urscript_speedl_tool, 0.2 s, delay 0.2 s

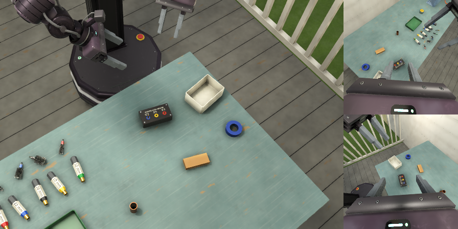R -87 952 732, 71 70 10, 17 -4 -98, 85. L 55 945 817, -20 78 -59, -96 -2 29, 40. Camera 2116, 6 87 49, 100 -7 0

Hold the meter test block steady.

speedl(in_tool([0.047, 0.046, 0.012, 0.25, -0.04, -0.16]), a=5) # right
rq_move(58) # right
speedl(in_tool([0.125, 0.036, 0.012, 0.06, -0.15, 0.00]), a=5) # left
rq_move(163) # left
